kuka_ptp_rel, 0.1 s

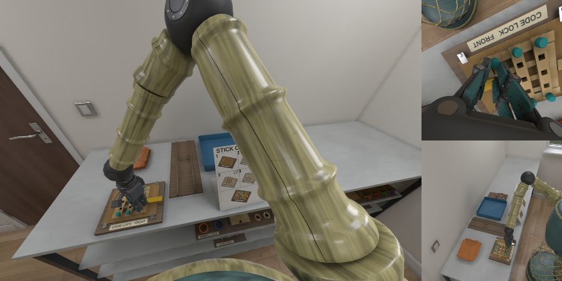R joints 135 -12 44 112 -43 -35 122, 535 188 909, 0 -1 -100, 70 71 -1, 14. Torso joints 637. Base. Camera 134 -23 1500, 77 -21 -60, -27 -96 0

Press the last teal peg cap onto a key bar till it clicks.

PTP_REL {A1 -0.13, A2 -0.16, A3 -0.14, A4 -0.05, A5 -0.03, A6 0.18, A7 0.02}
GRIP(0.0)
